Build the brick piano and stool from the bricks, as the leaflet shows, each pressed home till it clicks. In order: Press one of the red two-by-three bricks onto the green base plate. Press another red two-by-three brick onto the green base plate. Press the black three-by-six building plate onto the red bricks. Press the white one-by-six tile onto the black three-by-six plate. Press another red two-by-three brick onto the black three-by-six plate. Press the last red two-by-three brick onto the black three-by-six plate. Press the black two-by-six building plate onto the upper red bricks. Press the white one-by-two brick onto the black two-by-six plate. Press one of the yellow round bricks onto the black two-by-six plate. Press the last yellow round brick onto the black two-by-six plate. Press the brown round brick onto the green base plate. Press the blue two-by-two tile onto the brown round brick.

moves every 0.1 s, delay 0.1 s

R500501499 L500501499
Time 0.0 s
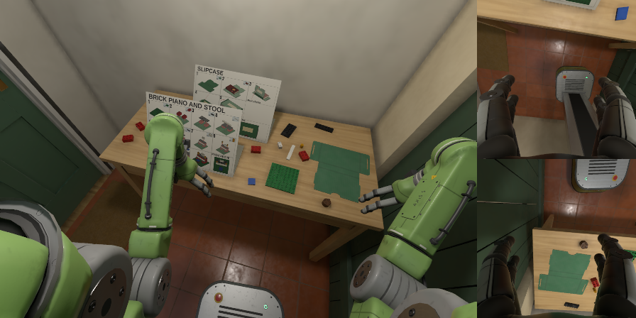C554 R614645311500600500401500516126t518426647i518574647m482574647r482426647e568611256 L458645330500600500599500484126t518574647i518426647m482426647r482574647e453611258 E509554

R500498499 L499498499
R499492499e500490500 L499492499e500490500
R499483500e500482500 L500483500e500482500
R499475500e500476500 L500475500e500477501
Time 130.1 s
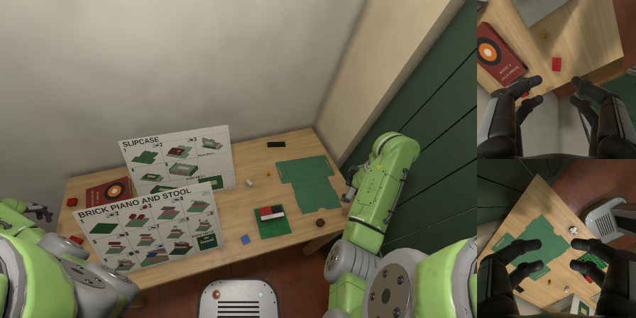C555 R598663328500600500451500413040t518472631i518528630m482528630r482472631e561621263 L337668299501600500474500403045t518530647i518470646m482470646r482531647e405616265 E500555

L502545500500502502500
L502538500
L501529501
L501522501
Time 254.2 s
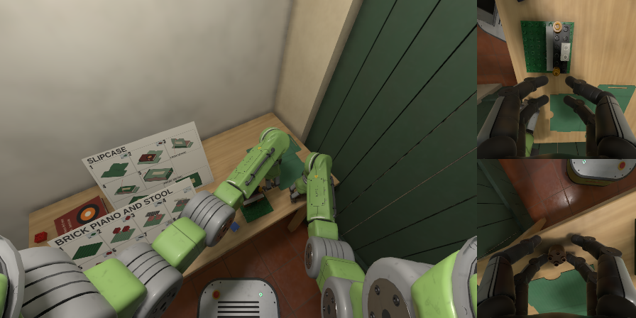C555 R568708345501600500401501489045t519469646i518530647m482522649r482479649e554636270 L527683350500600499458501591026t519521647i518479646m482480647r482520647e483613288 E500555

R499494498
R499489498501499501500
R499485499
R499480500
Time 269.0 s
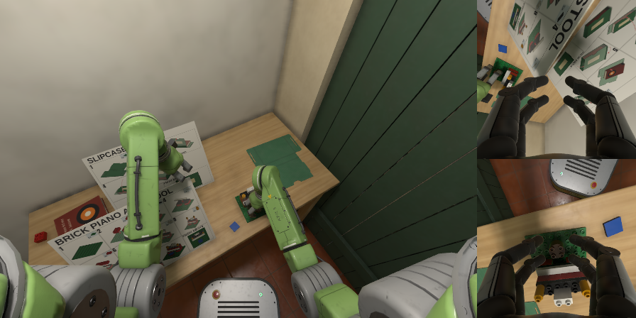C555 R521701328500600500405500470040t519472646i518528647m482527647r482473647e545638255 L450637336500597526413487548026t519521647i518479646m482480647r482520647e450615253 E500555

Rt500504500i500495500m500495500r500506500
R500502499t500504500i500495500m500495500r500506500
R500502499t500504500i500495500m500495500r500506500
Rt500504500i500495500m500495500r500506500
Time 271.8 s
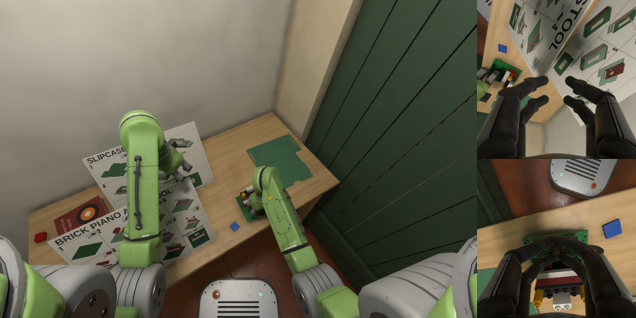C555 R521700327500600500405500470000t519490644i518504643m482515647r482487647e545638254 L450637336500597526413487548026t519521647i518479646m482480647r482520647e450615253 E500555

R500463500i500516502 L500501499
R500461499m500506501r500493501
R500473499m500502500r500498500
hold
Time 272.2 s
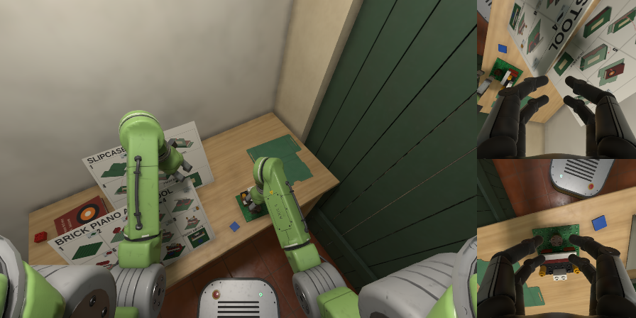C555 R522685327500600501405500470040t519472646i518528646m482528647r482472647e545635254 L450637336500597526413487548026t519521647i518479646m482480647r482520647e450615253 E500555

R500500500
hold
hold
hold
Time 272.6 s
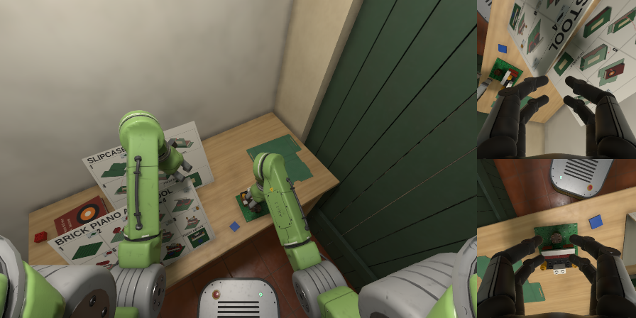C555 R521683327500600500405500470041t519472646i518528646m482528647r482472646e545634255 L450637336500597526413487548026t519521647i518479646m482480647r482520647e450615253 E500555

Rt500498501i500502501m500502501r500498501
Rt500487504i500513503m500513503r500487503
Rt500475504i500529503m500529503r500471503
Rt500463500i500538500m500538500r500461500
Rt500469497i500534497m500534497r500466497
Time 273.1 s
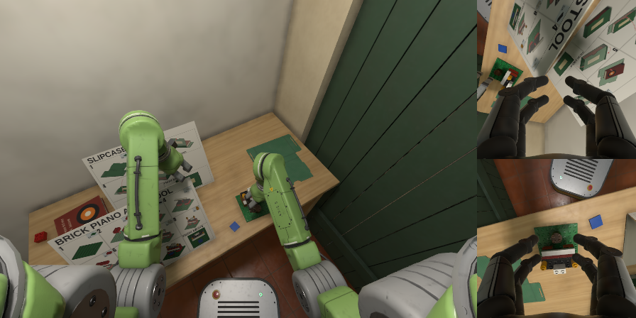C555 R521683327500600500405500470065t519459650i518540650m482540650r482460650e545634255 L450637336500597526413487548026t519521647i518479646m482480647r482520647e450615253 E500555

Rt500481497
Rt500490498
Rt500494499
hold
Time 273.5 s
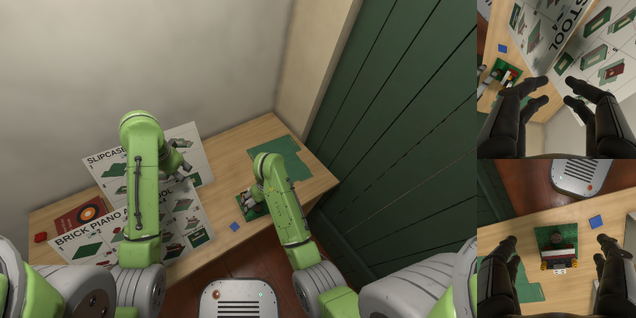C555 R521683327500600500405500470126t519428647i518573647m482573647r482427647e545634255 L450637336500597526413487548026t519521647i518479646m482480647r482520647e450615253 E500555

Rt500500499
R497499497t500510500i500495500m500495500r500505500
R491496492t500513500i500489500m500489500r500511500
R483495486500497500500t500512500i500488500m500489500r500512500
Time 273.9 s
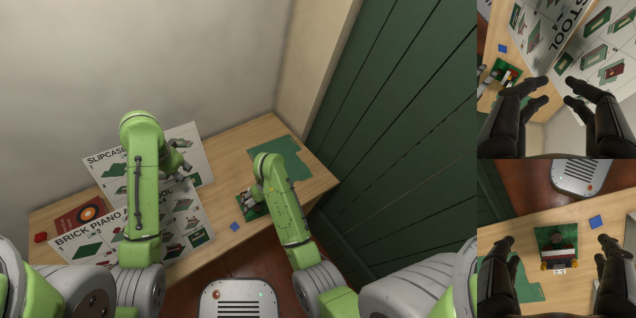C555 R521682327500600500405500470126t519427647i518573647m482573647r482427647e545634255 L450637336500597526413487548026t519521647i518479646m482480647r482520647e450615253 E500555

R475497481500491500500t500509499i500489499m500490499r500511499
R469500477500486500500t500506500i500489499m500490499r500511499
R467503475500483500500t500505500i500489500m500490499r500511500
R468509475499482501500t500505500i500488500m500489500r500512500
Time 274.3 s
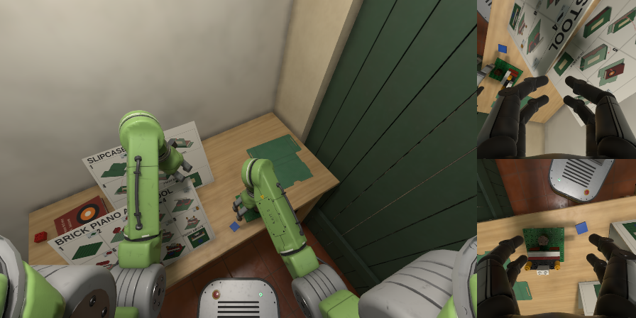C555 R512681320501600500408501460100t519442646i518557646m482558647r482443647e545634252 L450637336500597526413487548026t519521647i518479646m482480647r482520647e450615253 E500555

R472518478499482501500t500506500i500487497m500488499r500513497
R480524485500484501500t500507500i500488493m500487494r500512493
R489528492500486501500t500508500i500487487m500488490r500513487
R496527496500490501500t500509499i500488487m500487486r500512487
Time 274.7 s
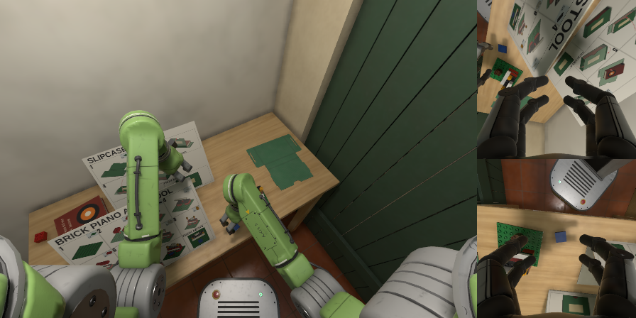C555 R500687311501600500421500438077t519449647i518542644m482544645r482458644e544635250 L450637336500597526413487548026t519521647i518479646m482480647r482520647e450615253 E500555

R499522499t500509495i500495493m500490489r500505493
R500514500t500509491i500497495m500496493r500503495
R501507500t500510488i500498498m500497498r500502498
Rt500511491i500500499r500500499
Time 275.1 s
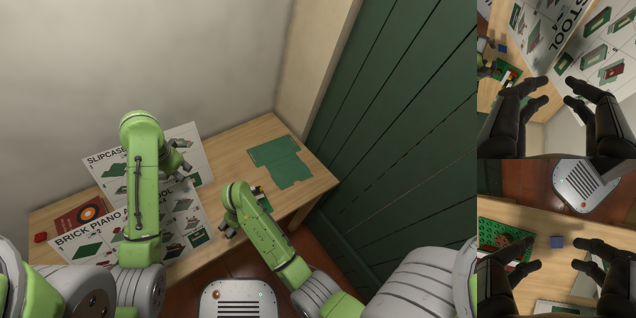C555 R499696310500600500427500432055t519460642i518532632m482530631r482468632e545637249 L450637336500597526413487548026t519521647i518479646m482480647r482520647e450615253 E500555

R500501499t500508499i500493497m500491497r500507497
Rt500496503i500499500m500499500r500501500
Rt500498498
Rt500501494
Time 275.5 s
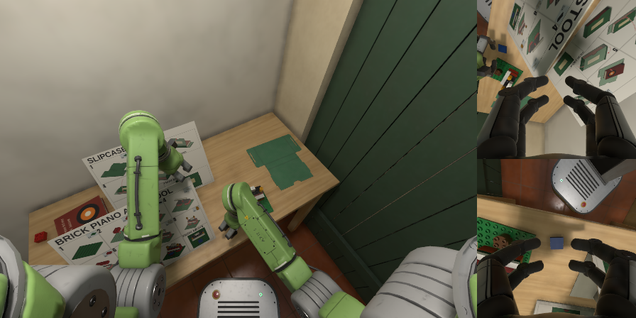C555 R499696310500600500427500432042t519469636i518527629m482525629r482473629e545638249 L450637336500597526413487548026t519521647i518479646m482480647r482520647e450615253 E500555

R500507500i500500501m500501500r500500501
R500518499t500506498i500490497m500491497r500510497
R501527499t500500499i500501500m500501500r500499500
R500530499t500501500i500502500r500498500
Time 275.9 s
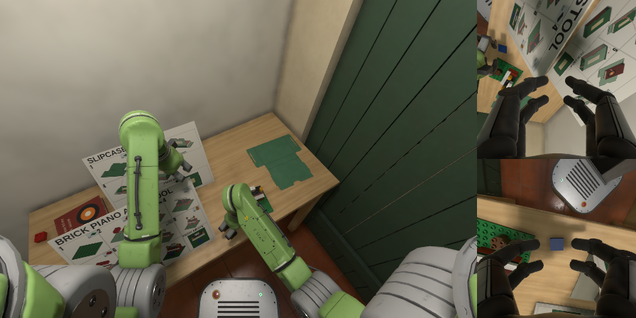C555 R499699310500600500427500432041t519471631i518527630m482527630r482473630e545638249 L450637336500597526413487548026t519521647i518479646m482480647r482520647e450615253 E500555

R500527499t500499500
R500521499501500500500
R501516499
R500511500
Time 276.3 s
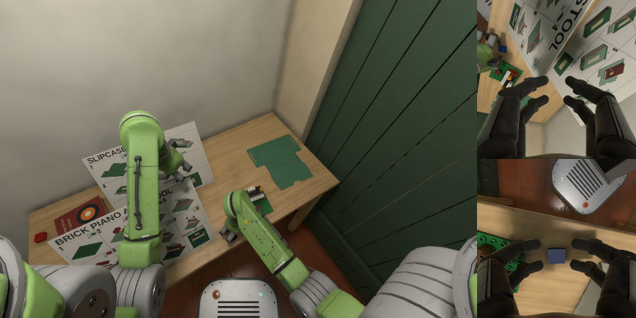C555 R499710310500600500427500432042t519471631i518529630m482529630r482471630e545640249 L450637336500597526413487548026t519521647i518479646m482480647r482520647e450615253 E500555

R500508500
R501506500
R501504499
hold
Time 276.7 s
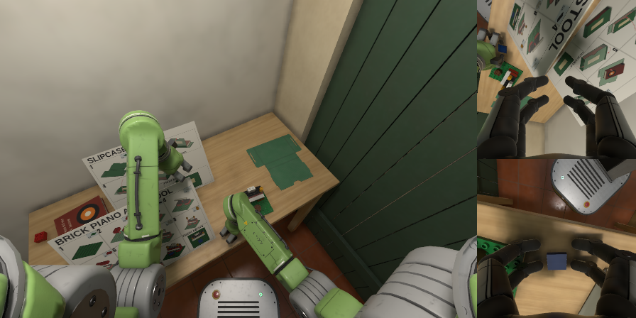C555 R499713310500600500427500432042t519471631i518529630m482529630r482471630e544640249 L450637336500597526413487548026t519521647i518479646m482480647r482520647e450615253 E500555

hold
hold
R499502500t500507500i500495500m500495500r500505500
R499504500
Rm500495500
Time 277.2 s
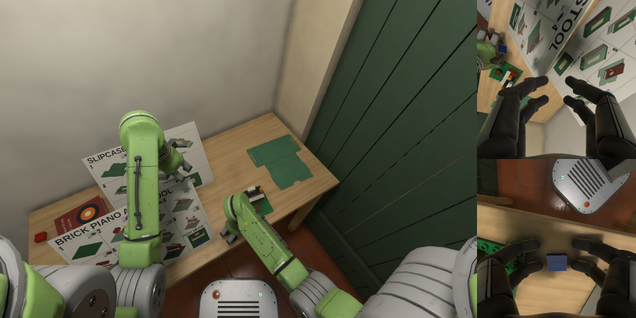C555 R499714310500600500427500432040t519472631i518528630m482528630r482472630e544640249 L450637336500597526413487548026t519521647i518479646m482480647r482520647e450615253 E500555

R500502499i500495500m500495500r500505500
Ri500495500m500495500r500505500
Rt500501500m500495500
Rt500502500i500496500m500501500r500499500
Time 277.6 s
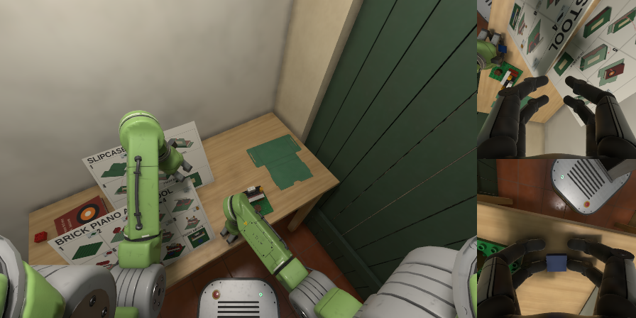C555 R499714310500600500427500432028t519478631i518522630m482522630r482477630e544640249 L450637336500597526413487548026t519521647i518479646m482480647r482520647e450615253 E500555

Rt500503500i500496500m500501500r500499500
Rt500504500i500496500
Ri500496500
Rt500503500i500496500
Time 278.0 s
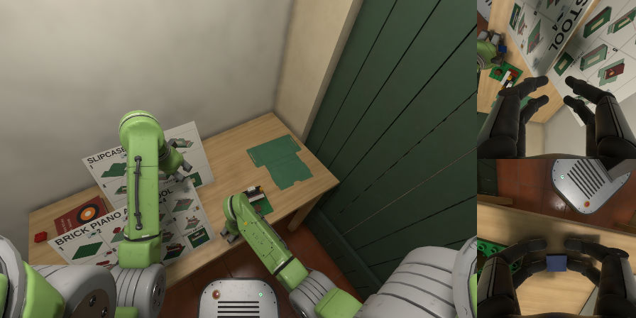C555 R499714310500600500427500432021t519481630i518518630m482523630r482477630e544640249 L450637336500597526413487548026t519521647i518479646m482480647r482520647e450615253 E500555

Rt500503500i500496500
Ri500496500
Rt500502500i500496500
Rt500502500i500496500
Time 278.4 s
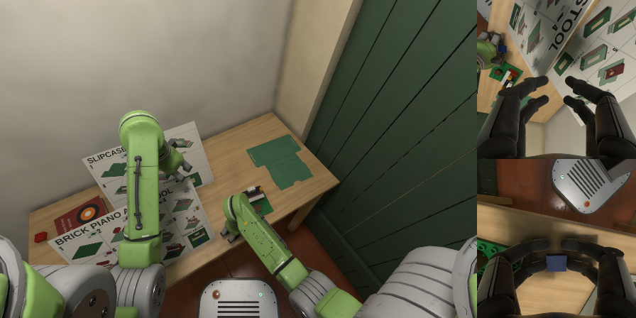C555 R499714310500600500427500432013t519484630i518513630m482523630r482477630e544640249 L450637336500597526413487548026t519521647i518479646m482480647r482520647e450615253 E500555

Rt500502500i500496500
Rt500502500i500496500
Rt500502500i500496500
Rt500502500i500496500
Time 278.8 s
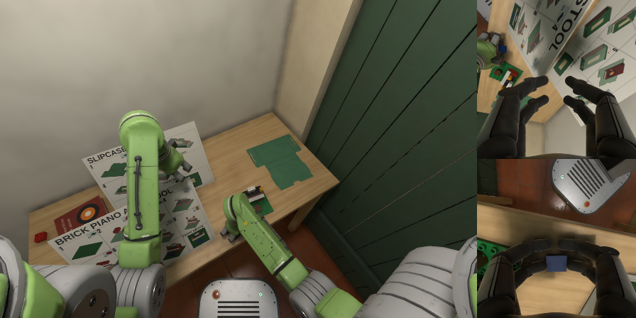C555 R499714310500600500427500432006t519486630i518509630m482523630r482477630e544640249 L450637336500597526413487548026t519521647i518479646m482480647r482520647e450615253 E500555

Rt500502500
Rt500502500
Rt500502500
Rt500502500
Rt500502500
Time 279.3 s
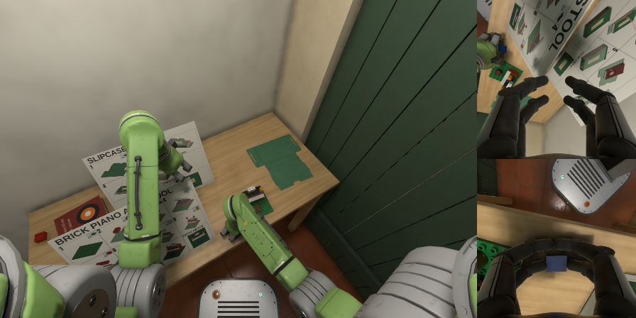C555 R499714310500600500427500432000t519490630i518505630m482523630r482477630e544640249 L450637336500597526413487548026t519521647i518479646m482480647r482520647e450615253 E500555

Rt500502500
Rt500502500
Rt500503500
hold
Ri500499500
Rt500502500
hold
Rt500502500
Rt500503500
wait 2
Rt500499499i500498499m500498500r500502500
Rt500501498i500495497m500495498r500505498
Ri500494497m500494498r500506498
Rt500502498m500495498
hold
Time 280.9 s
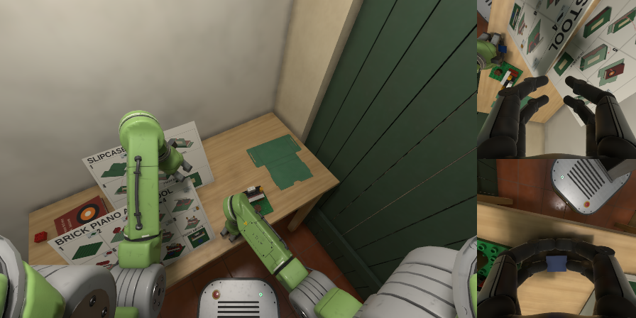C555 R499714310500600500427500432000t519492630i518504630m482521630r482478630e544640249 L450637336500597526413487548026t519521647i518479646m482480647r482520647e450615253 E500555

hold
R500499500
R500496500
R500494500
R500493499
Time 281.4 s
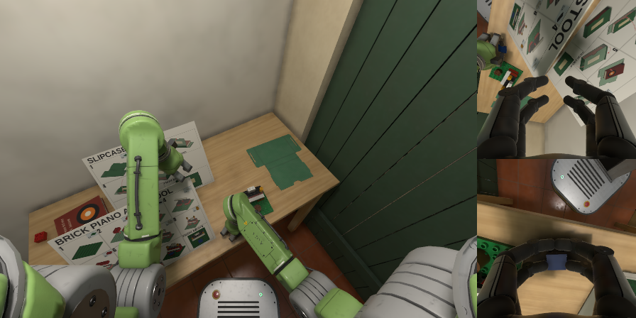C555 R499713310500600500427500432000t519492630i518504630m482521630r482479630e544640249 L450637336500597526413487548026t519521647i518479646m482480647r482520647e450615253 E500555

R500492499
R500492499
R500491500
R500489500
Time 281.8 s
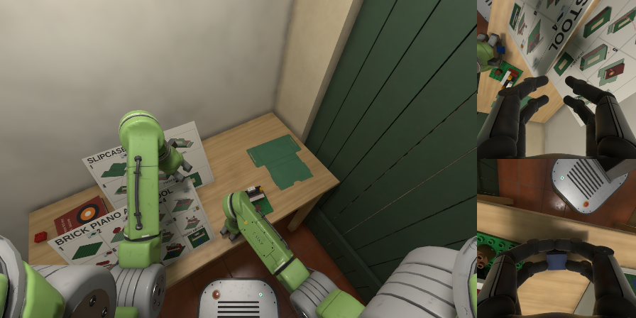C555 R499709310500600500427500432000t519492630i518504630m482521630r482479630e545640249 L450637336500597526413487548026t519521647i518479646m482480647r482520647e450615253 E500555

R500488500t500501500i500498499m500499500r500501500
R500488500
R500492499
Rt500501499
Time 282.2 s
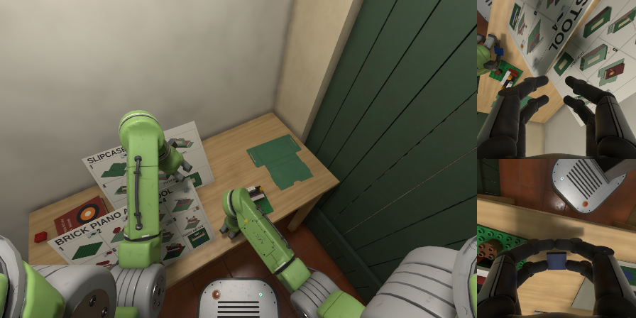C555 R499704310500600500427500432000t519492631i518504630m482521630r482479630e545639249 L450637336500597526413487548026t519521647i518479646m482480647r482520647e450615253 E500555

hold
hold
Rr500501499
hold
hold
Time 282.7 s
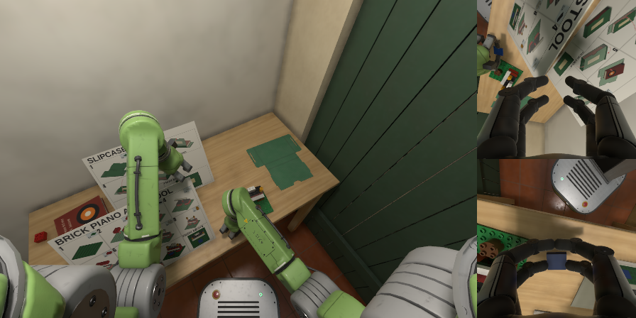C555 R499704310500600500427500432000t519491630i518504630m482521630r482479630e545639249 L450637336500597526413487548026t519521647i518479646m482480647r482520647e450615253 E500555

hold
hold
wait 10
R501492500
R501481500500501500500
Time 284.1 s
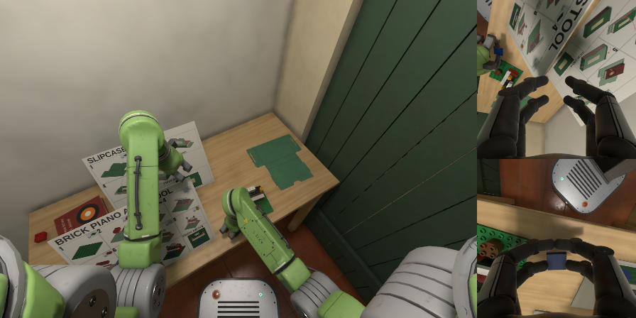C555 R499704310500600500427500432000t519491630i518504630m482521630r482479630e545639249 L450637336500597526413487548026t519521647i518479646m482480647r482520647e450615253 E500555

R501470500500504500500
R503464502500507500500
R510461508499510500500
R520463514499512500500
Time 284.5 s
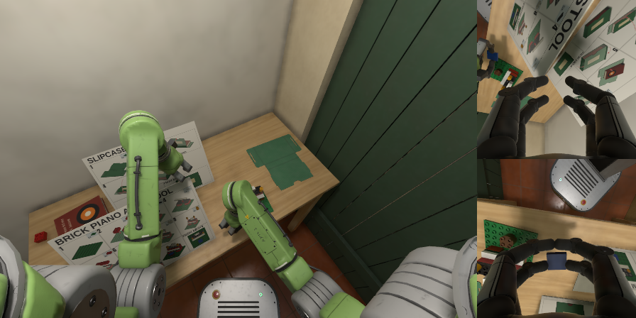C555 R500690311499600501422500437000t519491630i518504630m482521630r482479630e545637249 L450637336500597526413487548026t519521647i518479646m482480647r482520647e450615253 E500555

R530474522500513499500r500501500
R537487527500512499500
R538499528499511499500
R534507525500511500500
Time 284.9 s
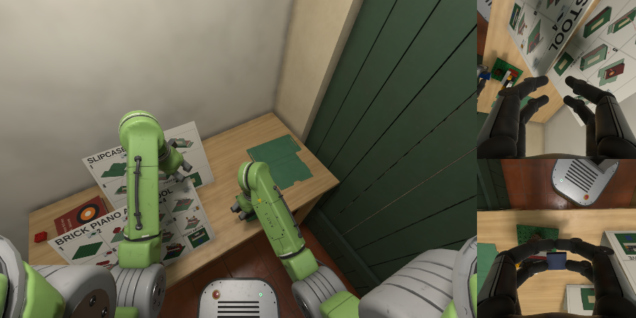C555 R512681320499600500413500451000t519491630i518504630m482521630r482479630e545634252 L450637336500597526413487548026t519521647i518479646m482480647r482520647e450615253 E500555

R525515518500509499500
R516520511500507499500
R508520505
R503517501501502500500
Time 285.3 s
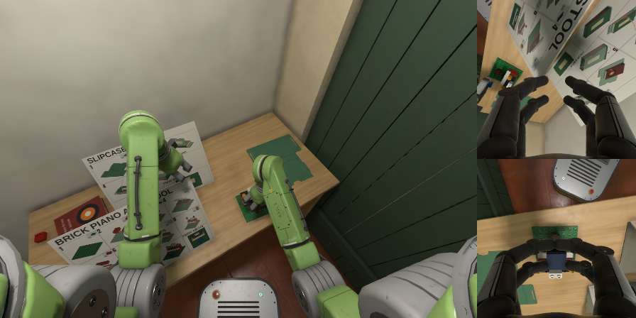C555 R522687327500600499408499462000t519491630i518504630m482521630r482479630e545635255 L450637336500597526413487548026t519521647i518479646m482480647r482520647e450615253 E500555

R500510500
R500505499
hold
hold
hold
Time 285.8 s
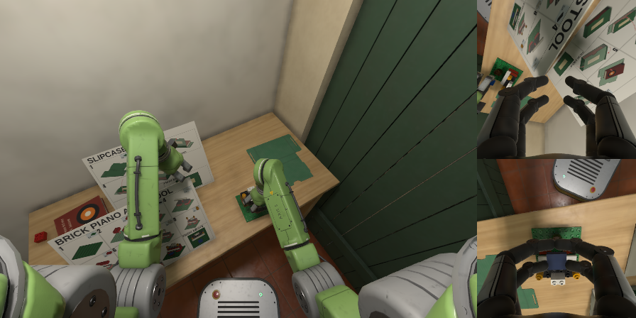C555 R522691327500600500407500463000t519491630i518504630m482521630r482479630e545636255 L450637336500597526413487548026t519521647i518479646m482480647r482520647e450615253 E500555

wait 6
R500511499
R500521499500500499500
R500524499
R500520500
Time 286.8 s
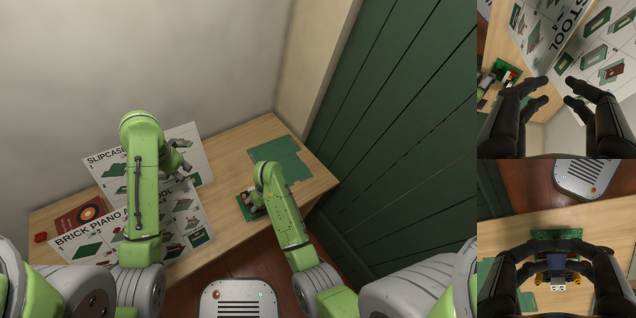C555 R522695327500600500407500463000t519491630i518504630m482521630r482479630e545637254 L450637336500597526413487548026t519521647i518479646m482480647r482520647e450615253 E500555

R500518499
R500517500
R500514499
R500510499
